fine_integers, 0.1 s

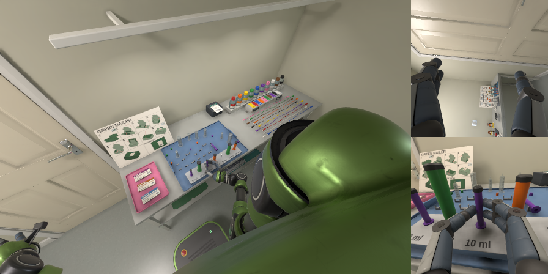R 448 -290 63, 99 15 -2, 15 -99 2, 7, tips 0 -12 144, 12 12 146, -12 12 146. L 467 483 388, 83 56 0, 0 0 -100, 126, tips 0 75 145, 12 -74 147, -12 -74 147. Base. Head -33 52. Camera 94 -41 899, 52 -34 -78, -55 -84 0
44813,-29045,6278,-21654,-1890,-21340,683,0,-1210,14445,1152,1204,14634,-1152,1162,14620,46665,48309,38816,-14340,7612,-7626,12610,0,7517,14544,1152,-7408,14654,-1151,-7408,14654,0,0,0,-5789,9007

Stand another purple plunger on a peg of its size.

44757,-29063,6322,-21668,-1882,-21311,0,0,-1310,14445,1151,1304,14634,-1151,1262,14620,46680,48302,38813,-14348,7612,-7627,12610,0,7519,14542,1151,-7410,14652,-1152,-7410,14652,6,-5,1,-5786,9007
